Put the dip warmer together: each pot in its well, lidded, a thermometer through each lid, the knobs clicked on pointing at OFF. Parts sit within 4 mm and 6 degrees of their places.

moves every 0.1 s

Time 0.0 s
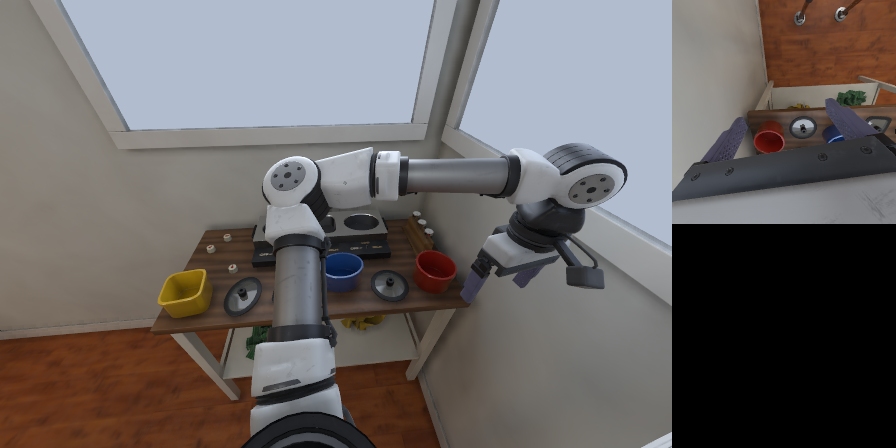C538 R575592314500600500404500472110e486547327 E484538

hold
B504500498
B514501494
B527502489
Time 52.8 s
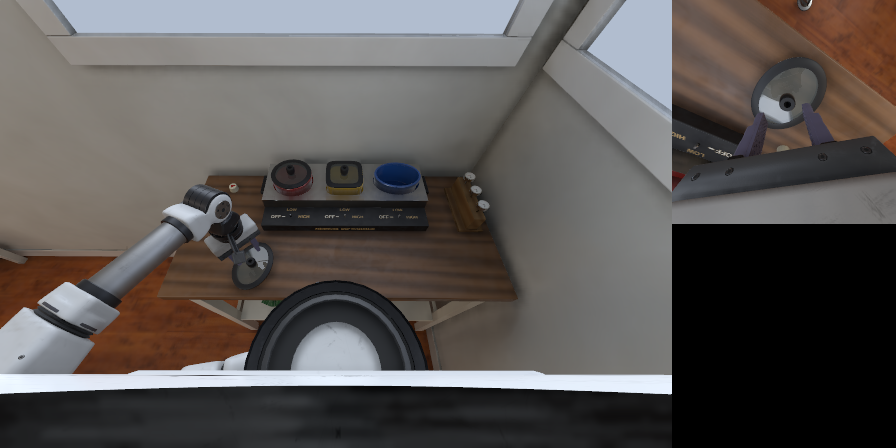C557 R439648317500600500429501430050e412572232 E500557

R494502494
R498501498
hold
hold
R500505501
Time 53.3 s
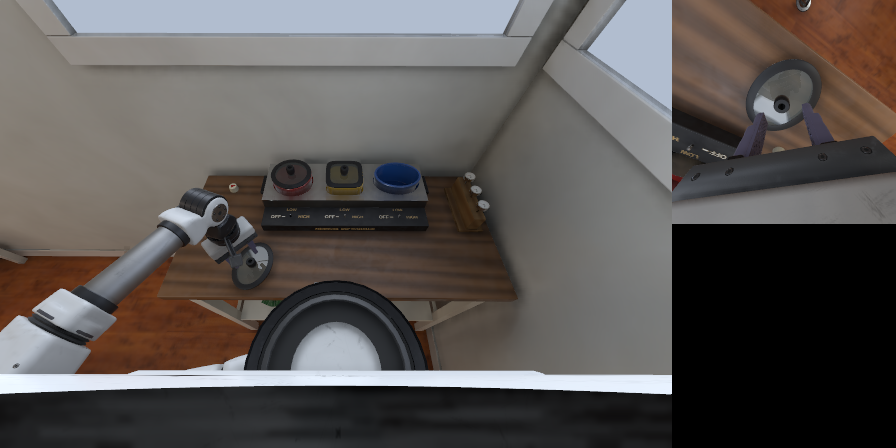C557 R438648316500600500429500430050e413572230 E500557

R501512502
R501520503
R500525503
R500522501
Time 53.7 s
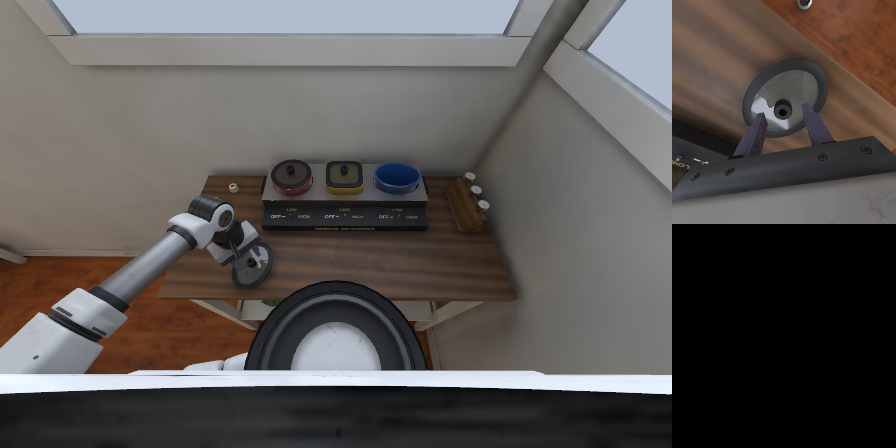C557 R438655317500600500429500430050e412576232 E500557

R500514500
R500506500
hold
hold
R500500500500499500460
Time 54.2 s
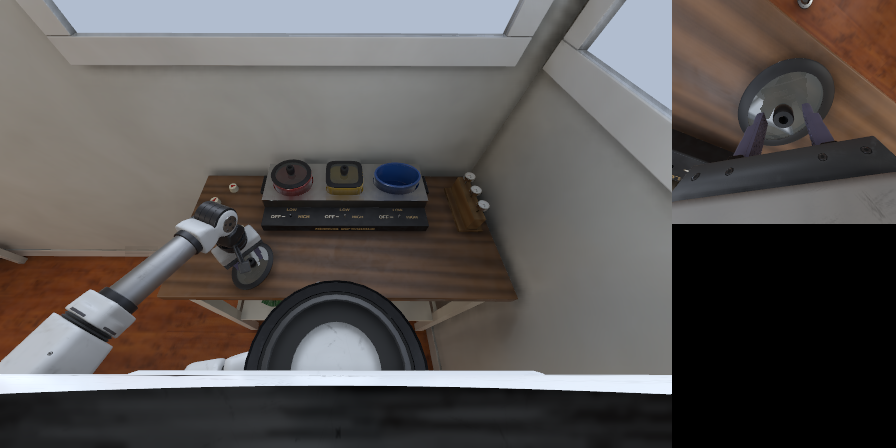C557 R439660317500600500429500430050e412578232 E500557

R500500500500499500460
R500500500500500500460
R500500500500500500460
R500500500500500500469e500503498
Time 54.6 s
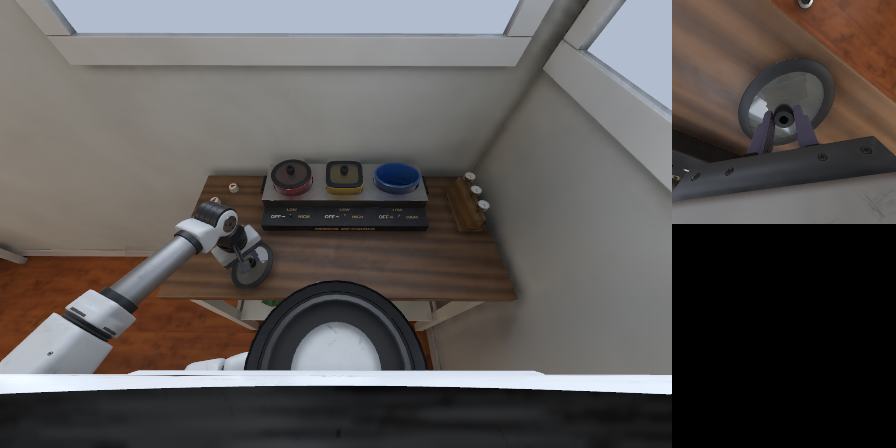C557 R439660317500600500429500429027e412578232 E500557

hold
hold
hold
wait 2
R500494500500502500500
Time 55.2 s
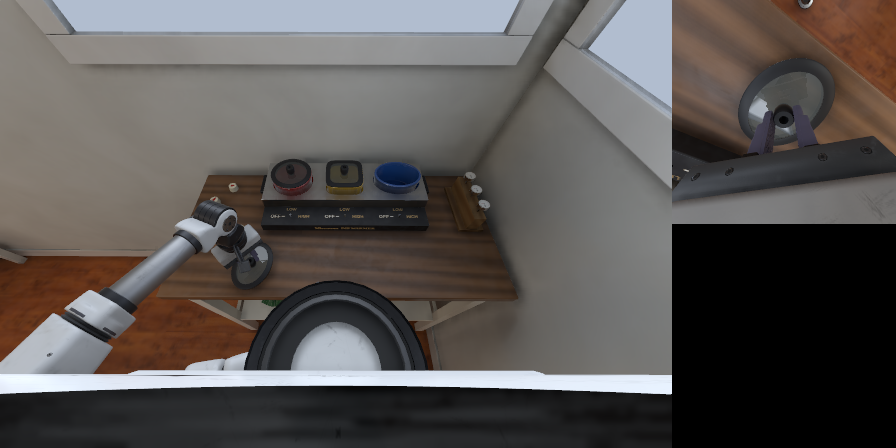C557 R439659317500600500429500429027e412578232 E500557

R501486500500504500500
R504473502500507500500
R508462505500511500500
R516456510500515500500
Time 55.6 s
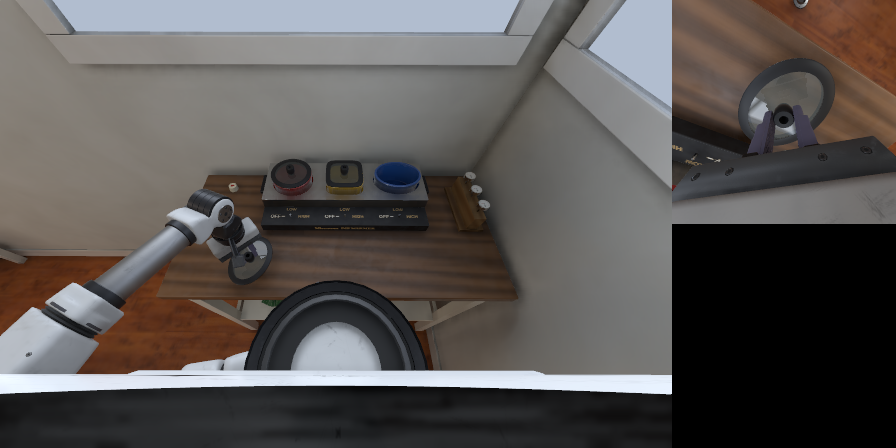C557 R440649318500600500422500437027e412572233 E500557

R523456514500516500500
R532462519500516500500e498485531
R538470523500516500500
R542478526500515500500
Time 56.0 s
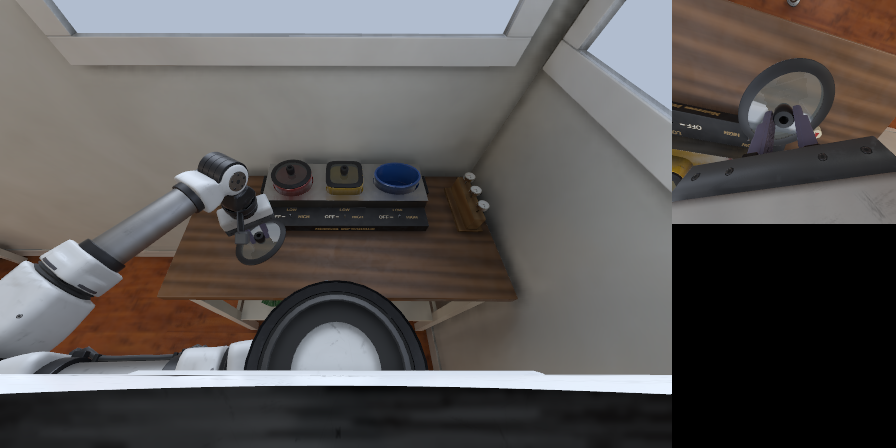C557 R453633326500600500410500457027e411565245 E500557

R544484527500514500500
R546489528500512500500
R546493529500512500500
R546495529500512499500
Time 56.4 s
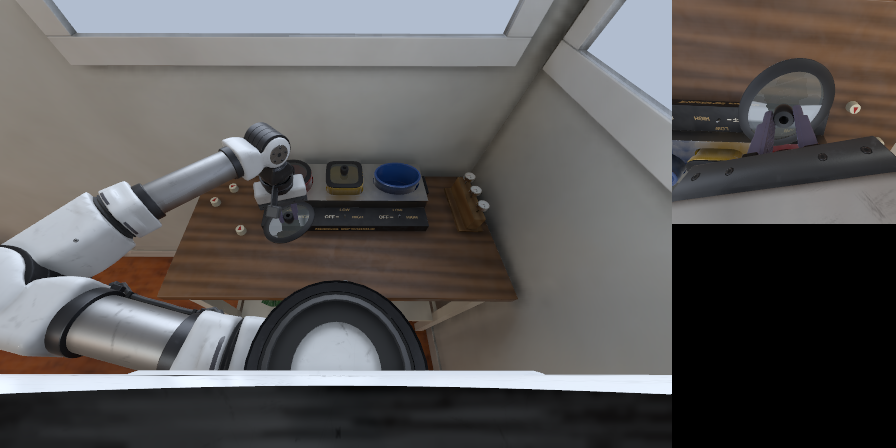C557 R472628337499600499403499475027e414562268 E500557

R547495529501512499500
R547494528501512500500
R546494528500513500500
R546495529500513500500
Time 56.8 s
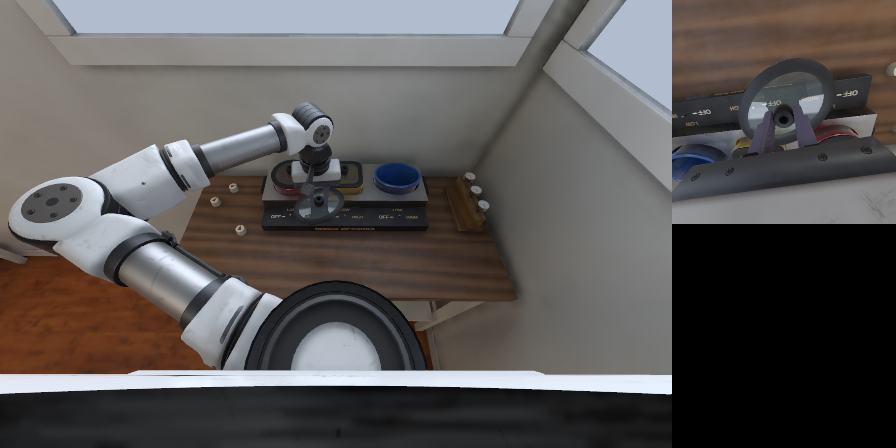C557 R492626349500600500400500494027e422561291 E500557

R546495529501512499500
R547494528501512499500
R547494528500512500500
R547494528500512500500
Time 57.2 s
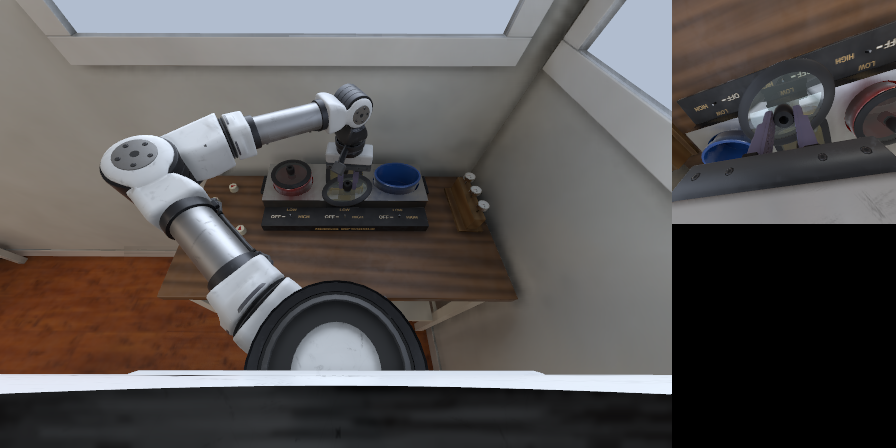C557 R512624362500600499401500512027e437561311 E500557

R546495529501512499500
R546495529501511499500
R546496528501509500500
R547497528501509500500
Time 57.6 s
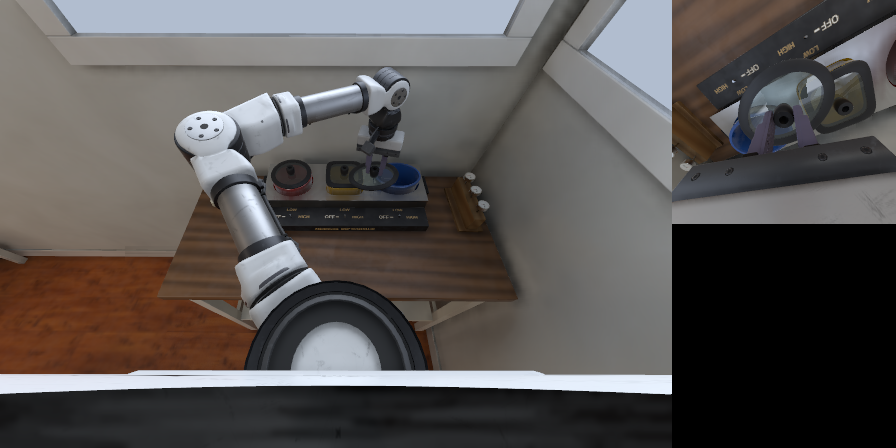C557 R532622374500600499404500527027e455561325 E500557

R546500529501511500500
R542505526501514499500
R535510522501515499500
R521511515500512500500
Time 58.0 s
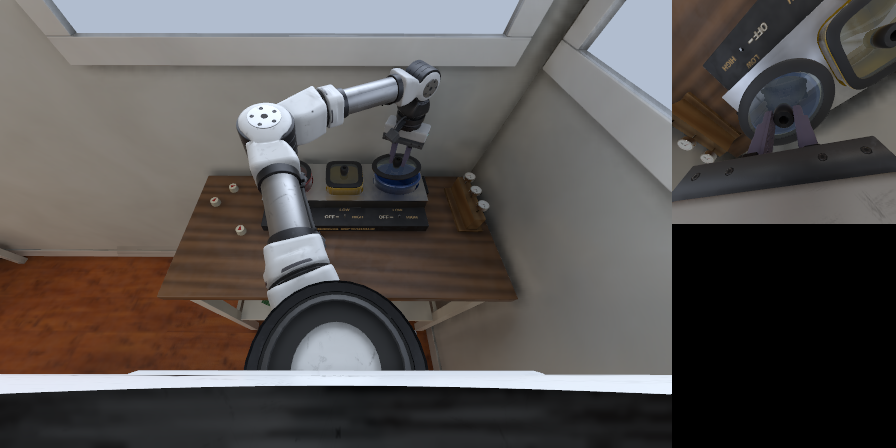C557 R548624383500600500410500543027e473564334 E500557

R509510507500509500500
R502506502
hold
hold
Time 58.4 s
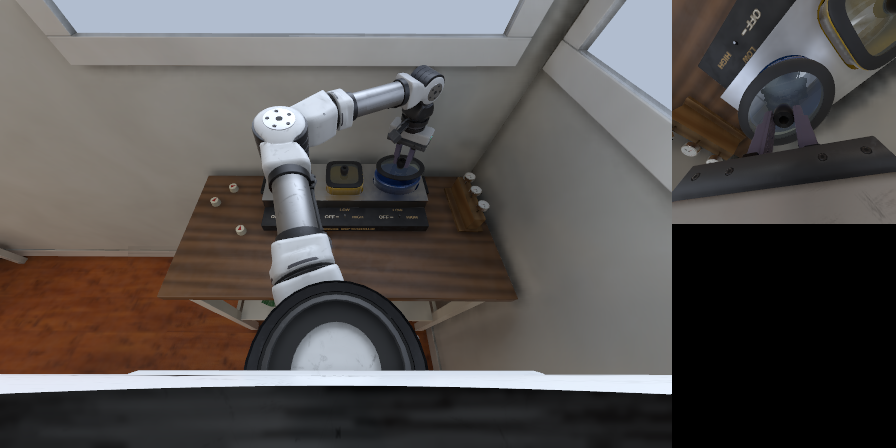C557 R553627386500600500415500552027e477566336 E500557

R499504500
R499509500
R499511500
R499511500
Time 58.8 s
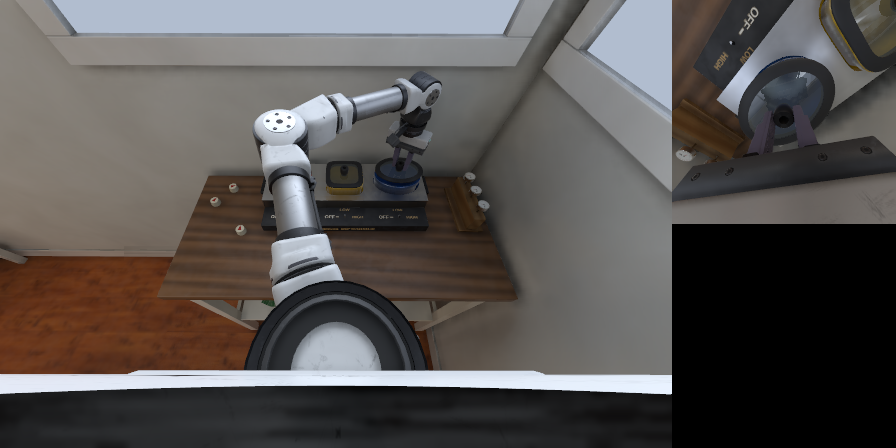C557 R552631386500600500415500552027e476567336 E500557

R499510500501500500500
R500508500
R500506500
R500505500
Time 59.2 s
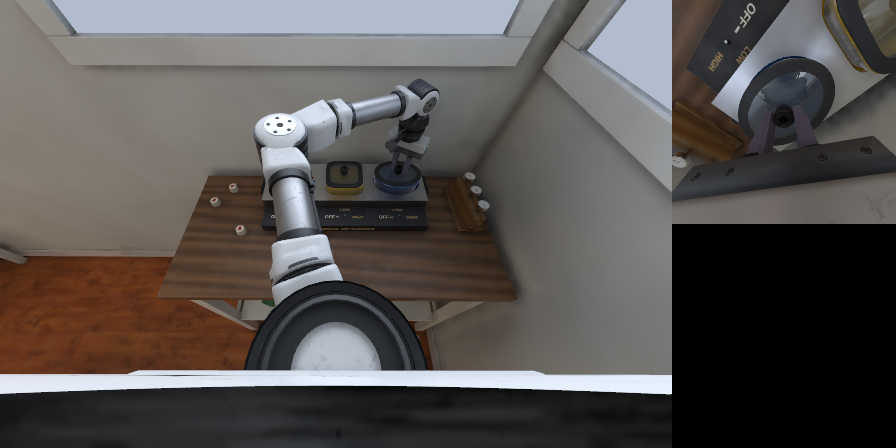C557 R552634386500600501415500552027e476569336 E500557

hold
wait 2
R500500500500500500514
hold
hold
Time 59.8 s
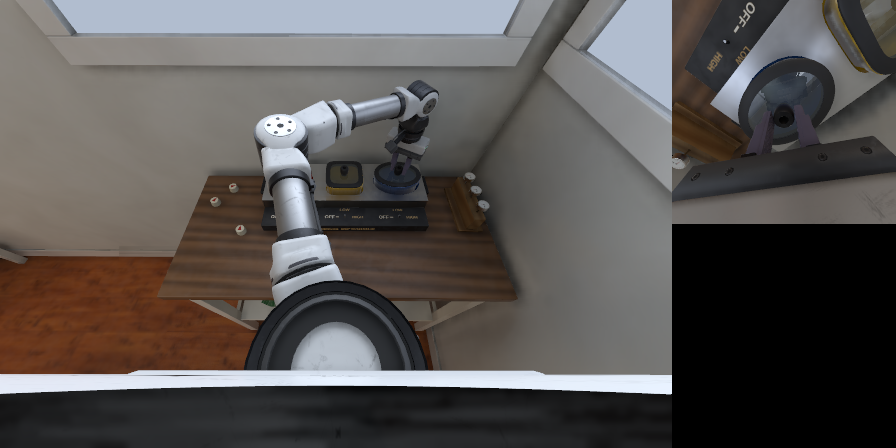C557 R552635386500600500415500552037e476569336 E500557

hold
hold
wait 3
R500494500
R501488500500500500504
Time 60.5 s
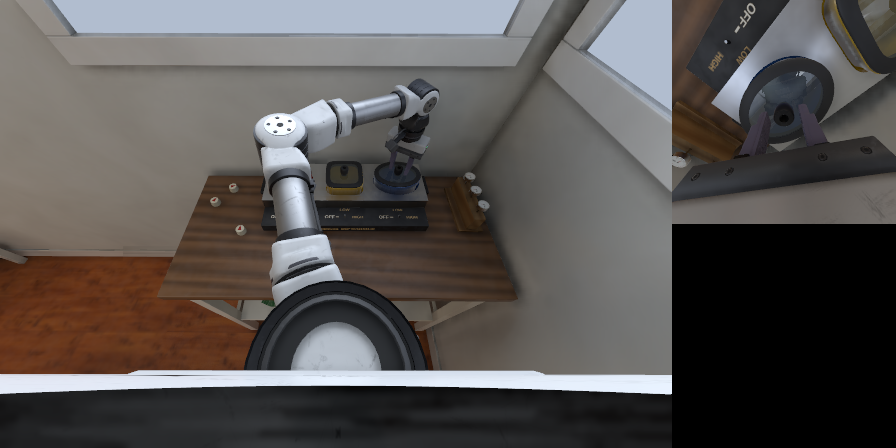C557 R552633386500600500415500552041e476569336 E500557

R508482500500496500500
R518480500500493500508
R534487500500492500500
R546496499499492500500
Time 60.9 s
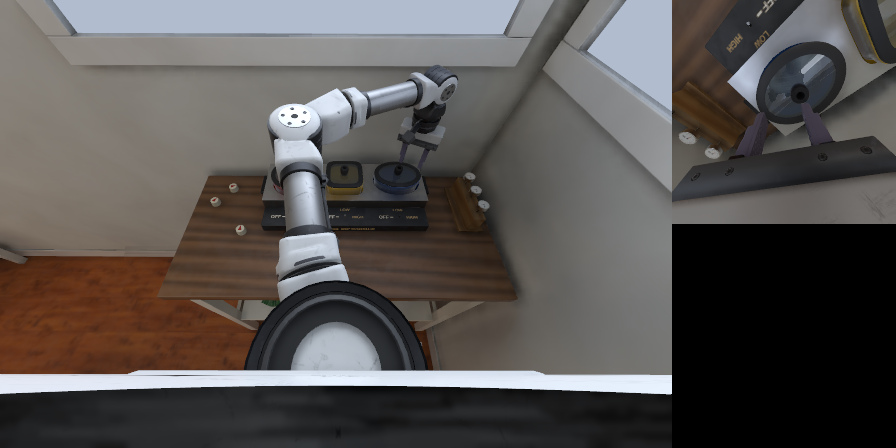C557 R563627386500600500410500544049e483565337 E500557

R552501499499494500500
R553503500500495500504
R553503500501495499500
R552504500501495499503
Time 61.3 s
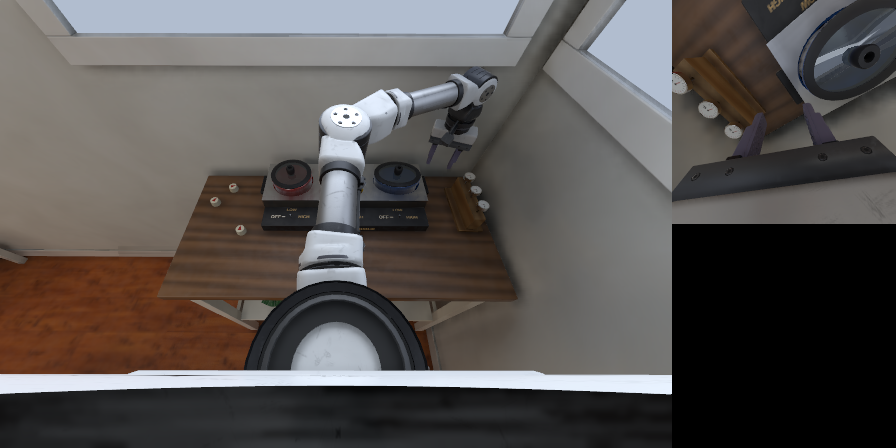C557 R585628386500600500407500536055e504567339 E500557

R552504500500495500500
R552505499500494500503
R548504499500494499500
R541503500500495499500
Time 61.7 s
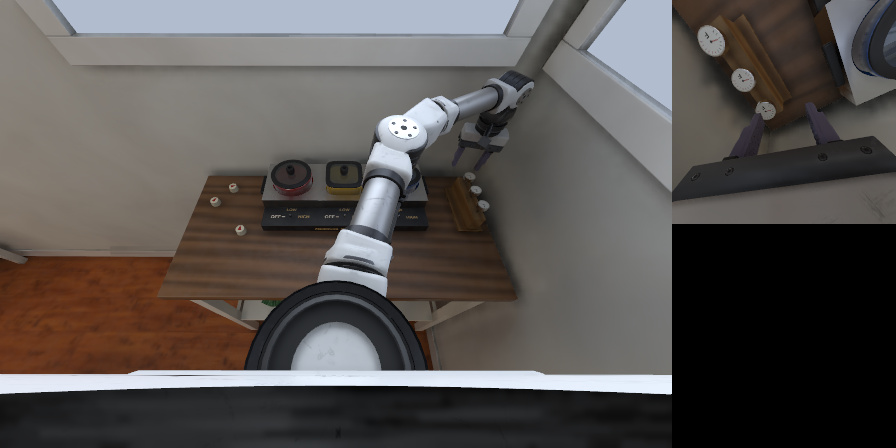C557 R606630386500600499404500528059e528569335 E500557

R529502501501497500500
R518502500501498500500
hold
R502500500
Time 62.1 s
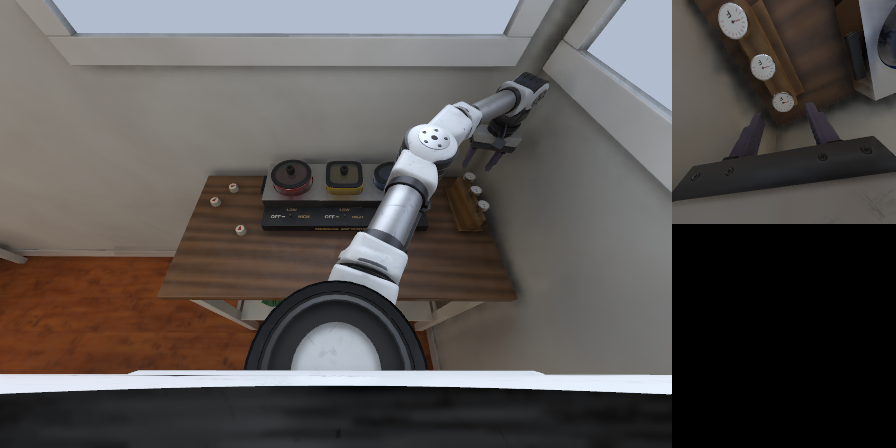C557 R612631386500600500403500526059e540571331 E500557

R500500501
hold
R500501500
R500506499
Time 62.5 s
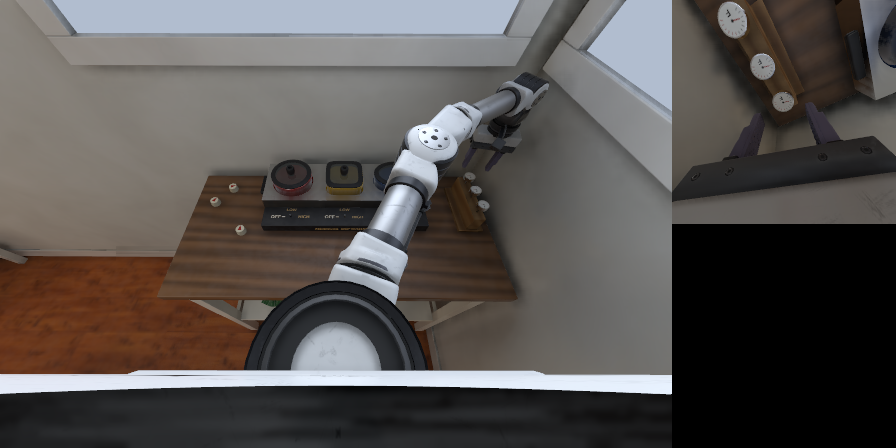C557 R613631386500600500403500526059e540571331 E500557

R500512498
R500521498
R500526498
R500523499
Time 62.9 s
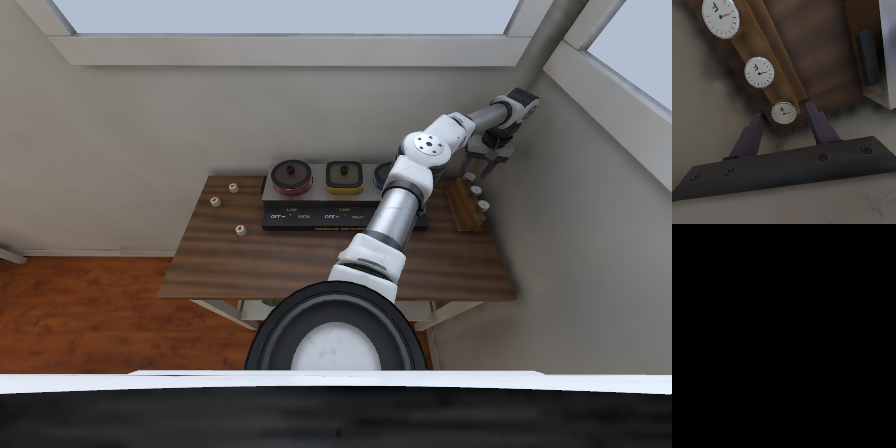C557 R613640385500600500403500526059e539574331 E500557

R500515500
R500508500
R500503500
hold
R500499500500500500460
R500500500500500500460
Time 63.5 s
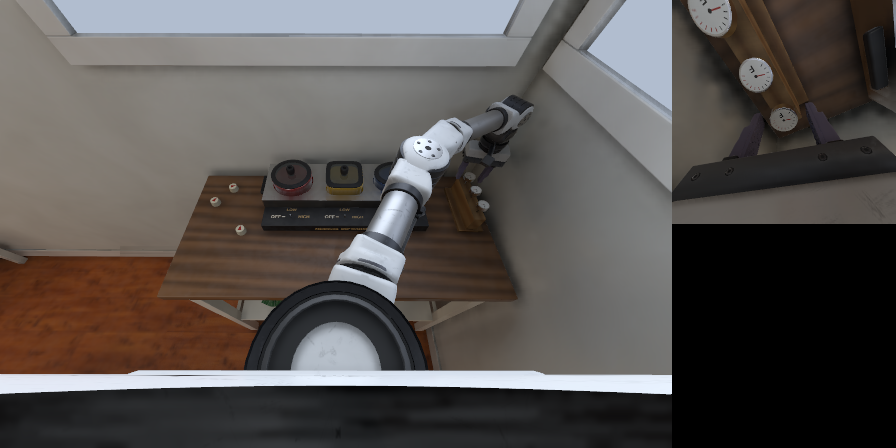C557 R613643385500600500403500526059e540577331 E500557

R500500500500500500460
hold
R500500500500500500460
R500500500500500500462
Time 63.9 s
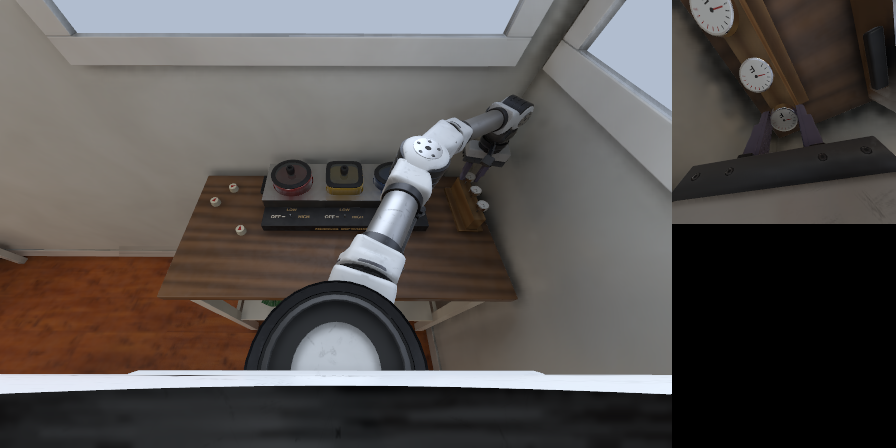C557 R613643385500600500403500526033e540577331 E500557

hold
hold
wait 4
R500494500
R500486500
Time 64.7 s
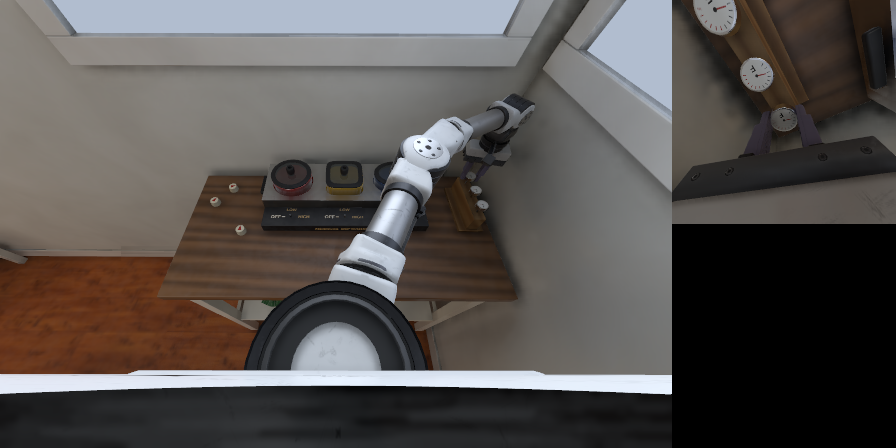C557 R613642385500600500403500526033e539576331 E500557

R500473500
R499463499
R494458500
R486460500
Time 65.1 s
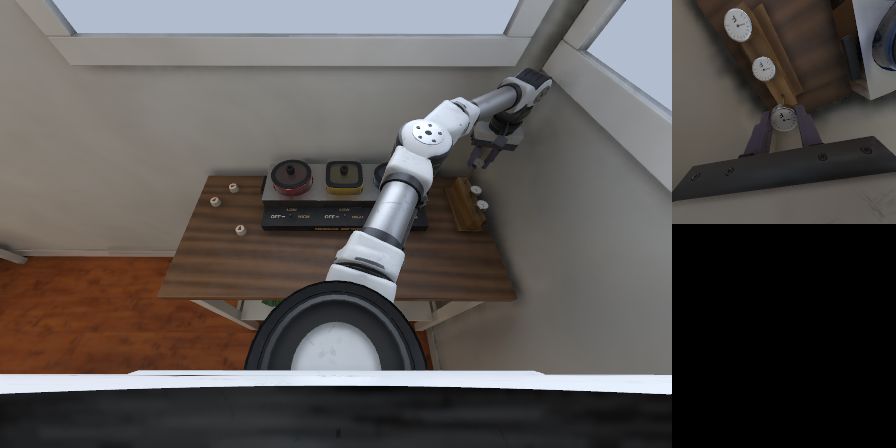C557 R612628385500600500403500526033e538569332 E500557

R469469500
R455478501
R447482501
R447484501
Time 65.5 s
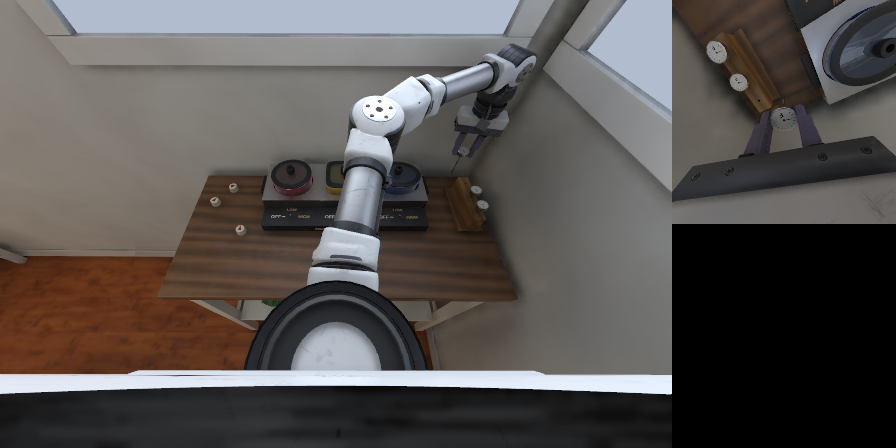C557 R595617385501600501403500526033e517562337 E500557

R447485501
R447485501
R446485501
R447486501
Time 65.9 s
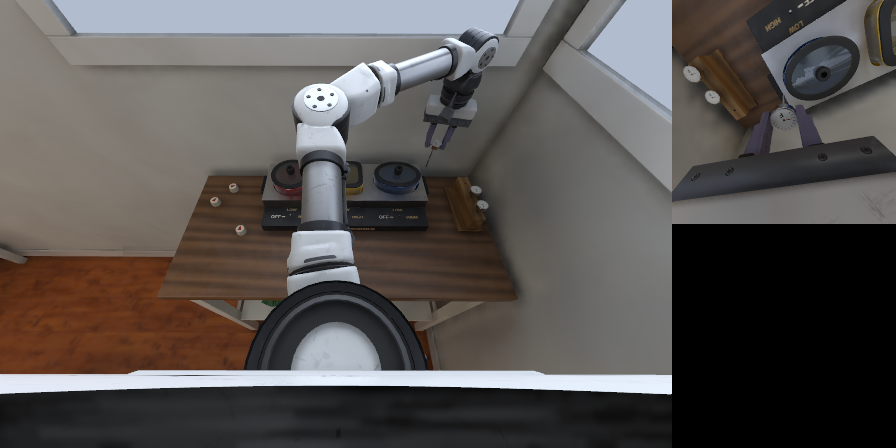C557 R570609386501600500403501526033e495558338 E500557

R451489501500500501500
R457492501
R469496500
R481500500
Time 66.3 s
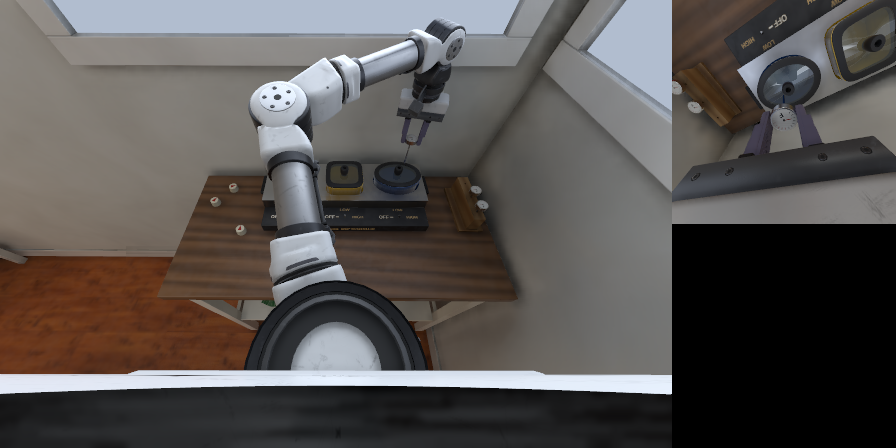C557 R554607386500600500403500526033e479556335 E500557

R492501500
hold
R500500500
hold
R500501500
R500505501500501500500
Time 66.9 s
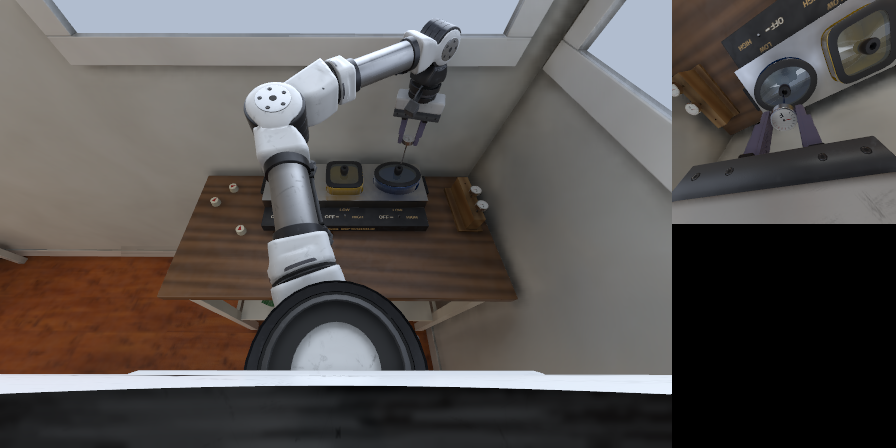C557 R552607386500600500403500526033e477556334 E500557

R499509501
R499511501
R499510501
R499510500
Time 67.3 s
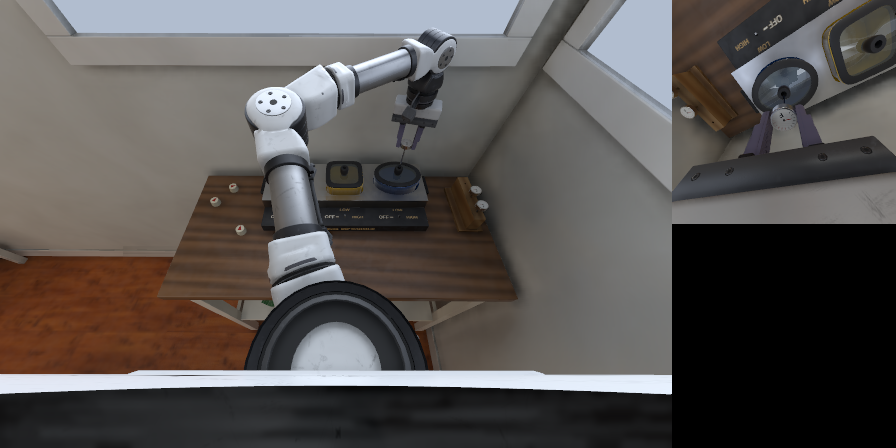C557 R552611387500600500404500527033e477558335 E500557

R500512500
R500518500
R500523500
R500527500
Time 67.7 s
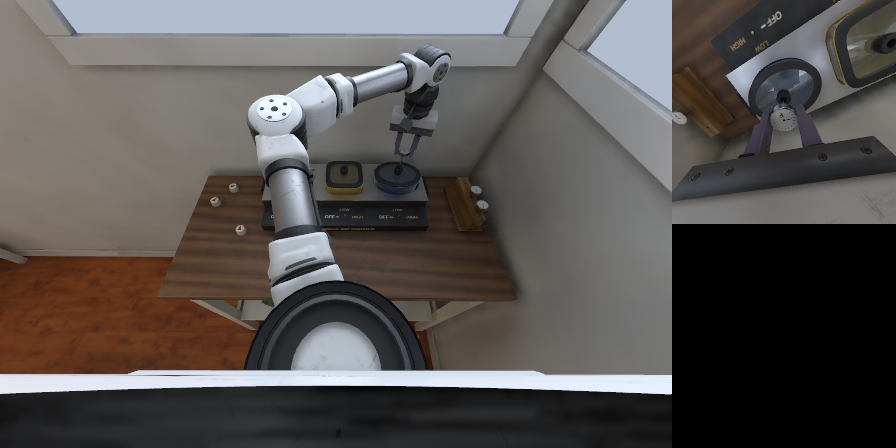C557 R552617386500600500404500527033e476561335 E500557

R500528501
R500526501
R500521500
R500515500
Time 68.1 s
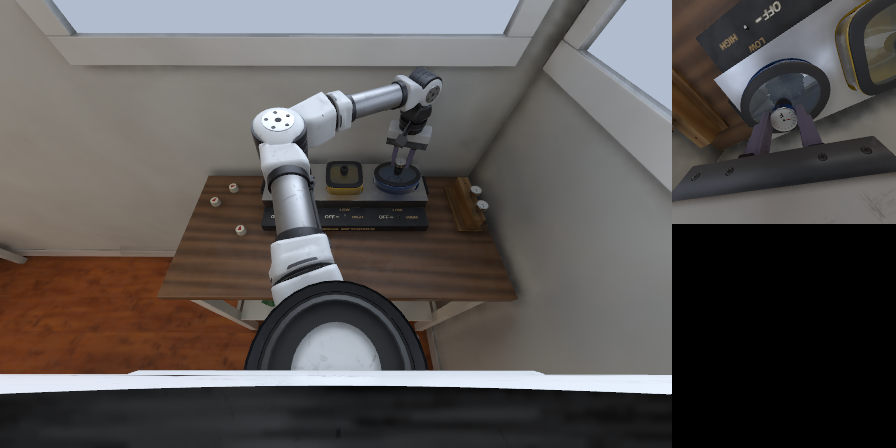C557 R552629387500600500404500527033e476567336 E500557

R500509500
R500504500
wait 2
R500501500500500500516
hold
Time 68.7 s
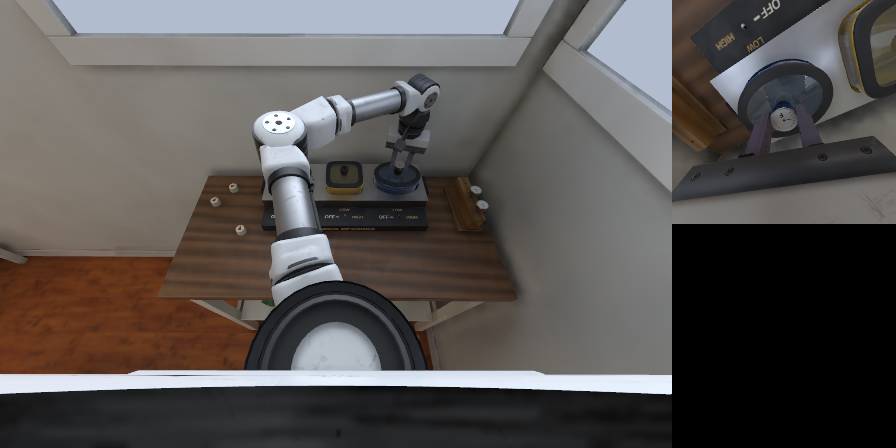C557 R552631387500600500404500527033e476568336 E500557

hold
hold
hold
hold
hold
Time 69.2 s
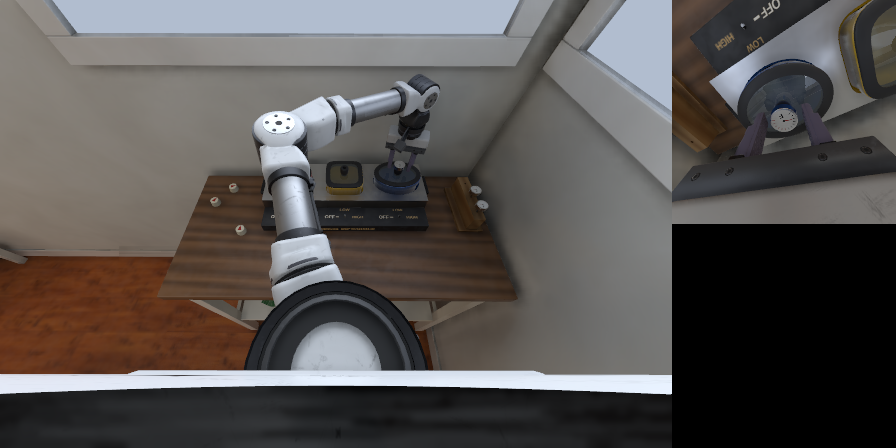C557 R552632387500600500404500527049e476568336 E500557

hold
R500494500
R501487499500500500503
R509481497
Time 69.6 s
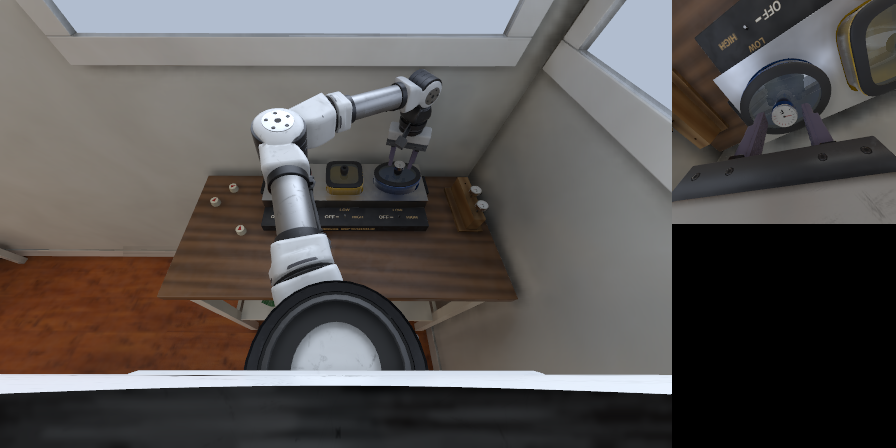C557 R552628386500600500404500527049e476567336 E500557

R519480494500500500505
R534487491
R546498488
R552505486
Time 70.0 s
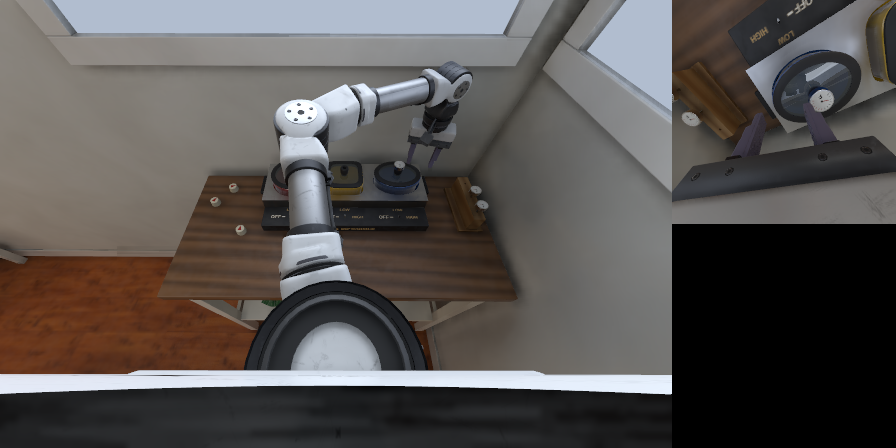C557 R568624382500600500404500527054e486564338 E500557

R553507486
R552507486
R552508486500500500504
R552508486
